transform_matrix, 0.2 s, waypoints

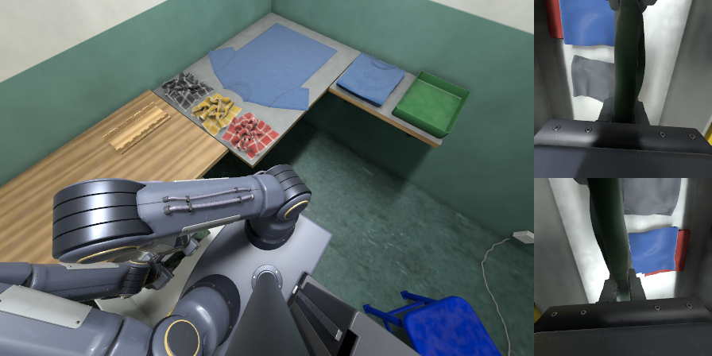R 290 68 765, 11 -1 -99, 99 -9 11, 17. L 296 191 764, 10 -1 -99, -99 9 -10, 21. Base. Head -55 66. Camera 7 -47 1532, 23 -33 -91, -82 -57 0
right matrix: 0.095 0.990 0.106 0.290 0.995 -0.094 -0.012 0.068 -0.002 0.106 -0.994 0.765; gripper: 0.017
left matrix: -0.094 -0.990 0.104 0.296 -0.996 0.094 -0.008 0.191 -0.002 -0.104 -0.995 0.764; gripper: 0.021
base: 0.000 0.000 0.000
head: -0.959 1.152

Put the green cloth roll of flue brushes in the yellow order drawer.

right matrix: 0.095 0.988 0.124 0.284 0.995 -0.094 -0.010 0.069 0.001 0.124 -0.992 0.737; gripper: 0.011
left matrix: -0.094 -0.988 0.120 0.290 -0.996 0.093 -0.019 0.191 0.007 -0.121 -0.993 0.736; gripper: 0.015
head: -0.957 1.152
